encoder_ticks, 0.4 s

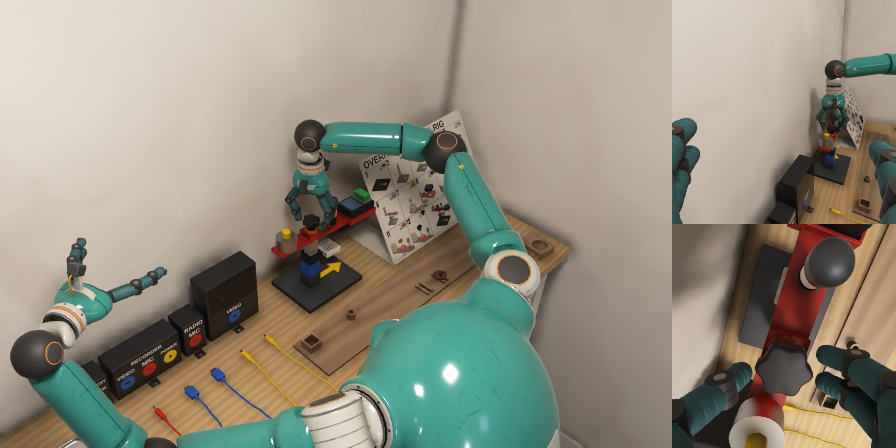R joints 114 54 -93 73 -67 89 19, 555 -193 225, -1 0 -100, -93 -36 1, 49, tips 0 -33 145, 12 33 147, -12 32 147. L joints 56 49 39 93 103 -97 62, 467 343 469, 50 -87 -7, -87 -49 -11, 126, tips 0 75 145, 12 -74 147, -12 -74 147. Torso joints 476. Base. Camera -445 738 1297, 55 -56 -62, -70 -71 2
3349,2662,989,2873,1284,3055,2265,49,0,-33,145,12,33,147,-12,32,147,2684,2606,2495,3105,3216,941,2752,126,0,75,145,12,-74,147,-12,-74,147,476,0,0,2048

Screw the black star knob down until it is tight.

3313,2663,1055,2881,1239,3084,1658,48,0,-33,145,12,33,147,-12,33,147,2684,2606,2495,3105,3216,941,2752,126,0,75,145,12,-74,147,-12,-74,147,476,0,0,2048
